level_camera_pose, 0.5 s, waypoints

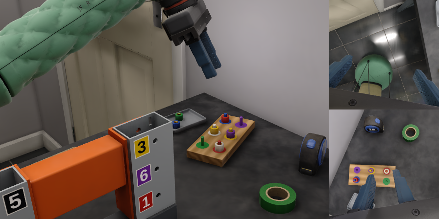R 74 305 772, 42 90 -11, -29 1 -96, 32. L -157 253 1117, 0 100 0, 8 0 -100, 110. Camera 507, -2 45 89, 100 4 0
R519576443542590489471501404032 L461563529500600500508500400110

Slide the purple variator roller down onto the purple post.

R529603456546587482462500407032
